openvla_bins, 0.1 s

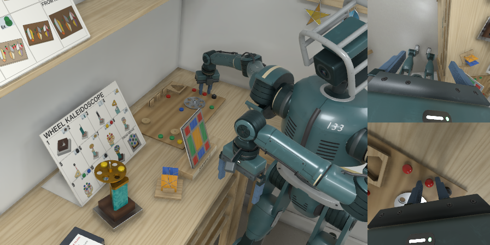R 105 -155 2098, -10 71 70, 97 -10 24, 33. L 148 174 1137, -6 80 59, -69 -46 55, 110. Base. Camera 1145, 6 -80 -60

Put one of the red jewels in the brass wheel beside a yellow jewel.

128 128 128 128 128 128 76 128 128 128 128 128 128 255 128 128 128
